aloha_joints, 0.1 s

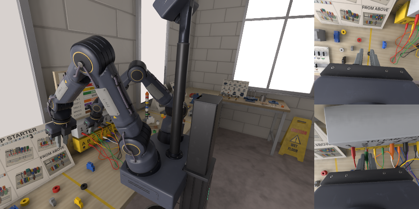R joints -61 64 -39 90 6 25 34, 531 68 181, 44 0 -90, -1 -100 0, 11. L joints 19 8 8 118 -28 38 6, 413 310 261, 26 0 -97, 0 -100 0, 20. Torso joints 584. Base. Camera -274 632 679, 47 -82 -32, -86 -51 4
[0.328, 0.137, 0.142, 2.057, -0.487, 0.671, 0.101, 0.18, -1.061, 1.109, -0.683, 1.572, 0.105, 0.443, 0.587, 0.10, 0.584, 0.000, 0.000, 0.000]

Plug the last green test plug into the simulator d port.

[0.328, 0.137, 0.142, 2.057, -0.487, 0.672, 0.101, 0.18, -1.051, 1.114, -0.680, 1.555, 0.104, 0.450, 0.583, 0.00, 0.584, 0.000, 0.000, 0.000]
